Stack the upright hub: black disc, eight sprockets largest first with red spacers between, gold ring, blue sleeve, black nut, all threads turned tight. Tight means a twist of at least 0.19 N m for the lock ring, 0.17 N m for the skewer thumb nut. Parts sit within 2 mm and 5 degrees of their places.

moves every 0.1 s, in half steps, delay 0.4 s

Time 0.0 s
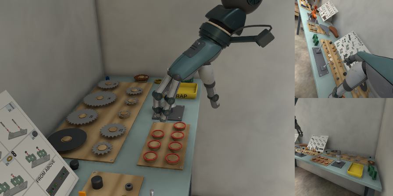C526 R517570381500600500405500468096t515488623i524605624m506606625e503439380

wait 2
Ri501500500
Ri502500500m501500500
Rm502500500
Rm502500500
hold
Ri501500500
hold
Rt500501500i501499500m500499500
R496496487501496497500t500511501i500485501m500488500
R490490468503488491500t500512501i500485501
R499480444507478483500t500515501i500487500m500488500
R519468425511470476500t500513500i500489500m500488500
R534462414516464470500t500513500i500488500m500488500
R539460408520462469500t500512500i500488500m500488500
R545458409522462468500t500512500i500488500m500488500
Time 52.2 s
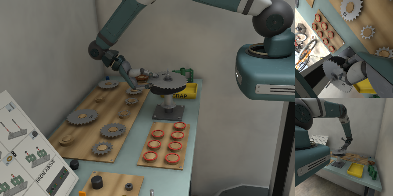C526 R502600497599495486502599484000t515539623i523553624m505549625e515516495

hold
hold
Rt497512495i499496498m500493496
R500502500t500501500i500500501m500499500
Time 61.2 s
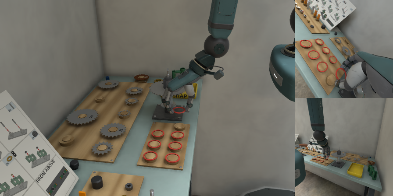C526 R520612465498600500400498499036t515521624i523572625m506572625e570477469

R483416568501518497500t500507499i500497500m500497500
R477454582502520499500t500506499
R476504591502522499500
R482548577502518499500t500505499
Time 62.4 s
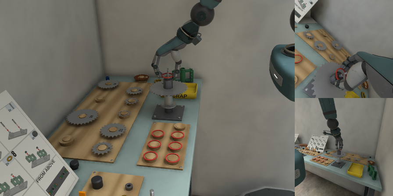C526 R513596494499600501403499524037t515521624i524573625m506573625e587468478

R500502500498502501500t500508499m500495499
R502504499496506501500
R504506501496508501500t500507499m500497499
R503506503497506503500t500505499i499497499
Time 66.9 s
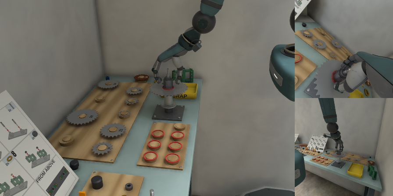C526 R513601494497600499404498529051t515514624i524579625m506580625e582471479

R470480476519456481500t500499499i500496500m500495500
R466480473519452481500t500505499i500499500m500499500
R466482473519452480500t500509498i500498499m500498499
R468482472519452480500t500511498i499497499m500498499
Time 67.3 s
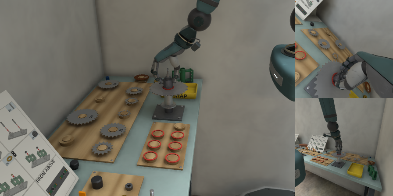C526 R511599492504600505401503515032t515520625i524567625m506568625e582470478

R468486470517450482500t500509498m500497499
R464492471517450482500t499501501i500500501m500499501
R462500472516450483500t500498501i500502501m500501501
R458506473516450483500t501508498i500497499m500496499
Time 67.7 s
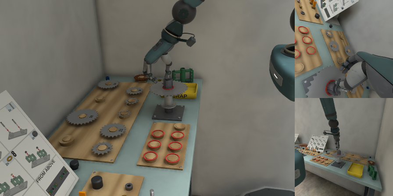C526 R505595488514596523403518482024t516526624i524564625m506565625e581471476

R456512474514450483500t500501500i501500500m500499500
R452520473514450483500t500505499i500497499m500497499
R450528474512450484500t500509498i499495499m500496499
R446534475512448484500t500499500i500501500m500500501
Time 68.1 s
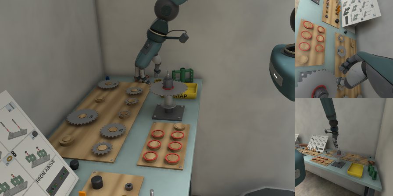C526 R497594483514591540419534452019t515529624i523563625m506564625e576474474

R442540476512448484500t499495502i500503501m500503501
R438548477510448484500
R435554478508448485500
R433558479507448483500
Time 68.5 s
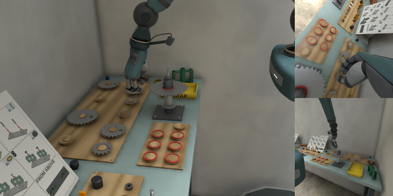C526 R487598478508584553447549431007t516538622i523559624m506560624e564481471

R433558479505450484500
R435558478504452486500
R445548484503458489500
R457536488501466491500
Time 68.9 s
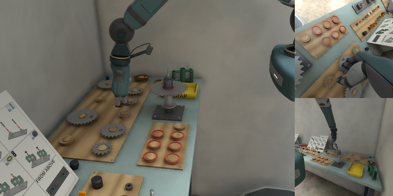C526 R471610473495580560488559420018t515530625i523563625m506564625e547501467

R470522492500478494500
hold
hold
hold
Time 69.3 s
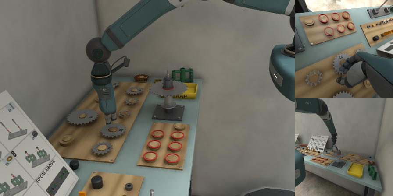C526 R460620469486580559516560422018t515530625i523563625m506564625e538518465

hold
B505500500
R500500500 B517500500
B533500500
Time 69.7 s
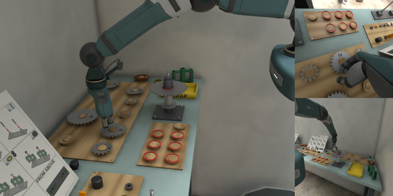C526 R457622469483580558523560423018t515530625i523563625m506564625e536525464

B543500500
B545500500
B536500500
B519500500
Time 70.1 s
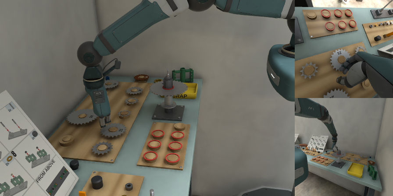C526 R451621470483580558522560423018t515530625i523563625m506564625e529525466

hold
hold
hold
hold
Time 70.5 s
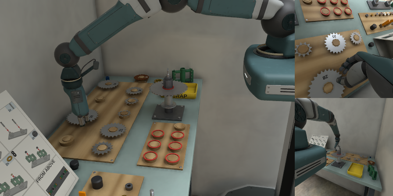C526 R436622474484580558522560423018t515530625i523563625m506564625e516525469

hold
hold
R501520502
R501540504
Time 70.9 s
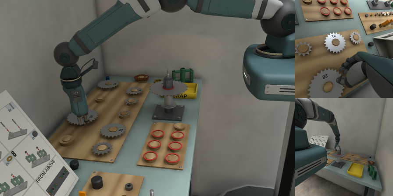C526 R436622473483580558522560423018t515530625i523563625m506564625e515525469

R499538511
R496520520
R493508525
R494504527
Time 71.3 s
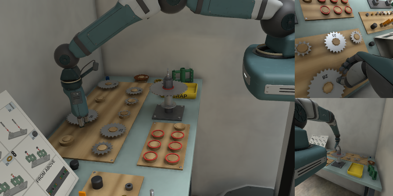C526 R436625474483580558522560423018t515530625i523563625m506564625e515526469

R494504527m500501501
R493504525
R497504516
Ri501500500m500502501
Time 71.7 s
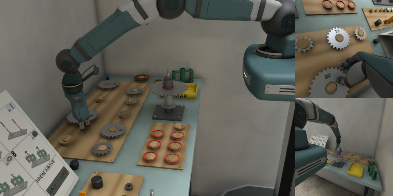C526 R435628477483580558522560423017t515530625i523563625m506562625e514530471

hold
Rm500503501
Rt501508500
Rt503519495
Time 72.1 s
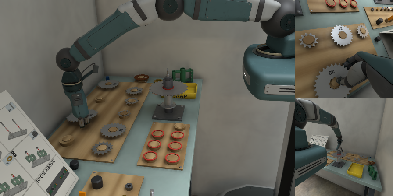C526 R434628481483580558522560423017t515530625i524563625m506562625e514532473

Rt503520495
Rt504523491
Rt504523489i499499500
R500506500t504524488m500500501
Rt503521489i499496499m500501500
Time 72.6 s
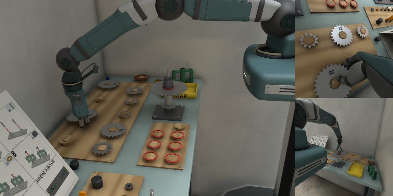C526 R434628481483580558522560423012t516536624i524563625m506562625e514532473

Rt503518491
Ri499494499
Rt502516492
hold
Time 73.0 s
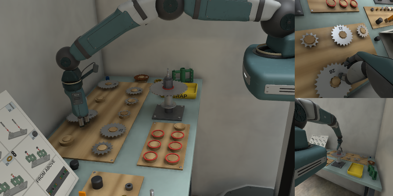C526 R434628482483580558522560423006t517544622i524567626m506565626e514532473

hold
R500494500
R499478503
R498468507500502500500
R499464511
R497464516499502498500t502510495i499494499
R495466518499504498500t502510494m500498499
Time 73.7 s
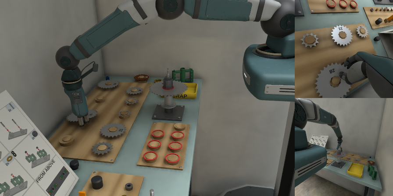C526 R434626482483580558522560423002t517549620i524567626m506565626e514531473

R493468519t502510493m500497499
R495470516500504500500t502510493
R497482509
hold
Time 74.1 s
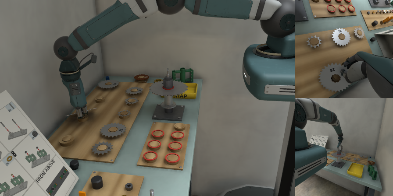C526 R433619484484580558521560423000t518556617i524565626m506567626e514528474

hold
hold
Rt498491505
Ri499489497m500491497
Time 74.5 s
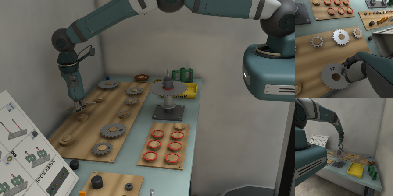C526 R432614487485580558519560423000t518558615i524567626m507568626e515526476

Rt499501501i498485496m499487495
Rt502512494i498488496
R500496500t503517491
R500484500t503517491
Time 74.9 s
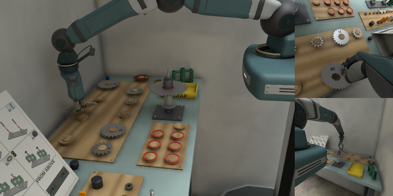C526 R432614487486580558519560423000t517551619i524564626m507565626e515527476

R502468499t503517491i499491497
R507456502500504500500m500494498
R515448502499512498500
R533440504500528494500
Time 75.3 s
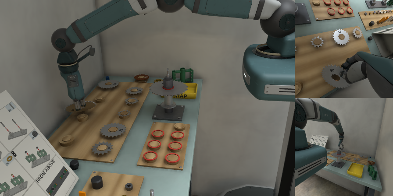C526 R432614487486580558519560423000t516550620i523561625m506562624e515527476

R550434505501542489500t503517490m500493497
R559432507502548487500
R563434508504552486500
R563436508504552486500
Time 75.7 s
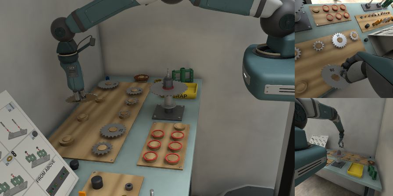C526 R435604487490580559515560421000t516551620i524562625m506562625e517520476

R562438510506552486500t504518490m499493498
R562444510506552486500
R560452511506552486500
R559462509508552485500
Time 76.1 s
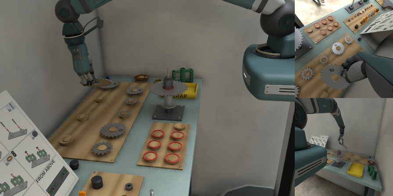C526 R448590489519579559492561421000t517552619i524562625m507563625e522508478

R559470509508552487500t504518489
R560478511510552486500
R560484511510550486500
R560492511510550486500
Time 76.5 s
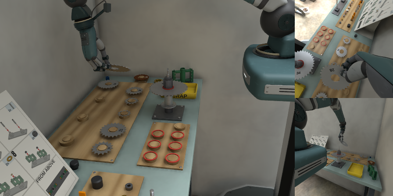C526 R463579491547573550470566431000t517553619i524562626m506563626e528498480

R560498511512550486500
R560504513512550486500
R558510511512550486500
R558514511514550485500
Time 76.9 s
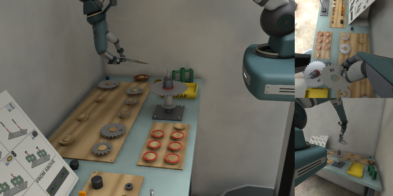C526 R478574493572563530453575454000t517553619i524563626m506563626e535489482

R558516511514548485500
R558516511514546485500
R554514511512542486500
R542510508511534488500t504518488m500493498
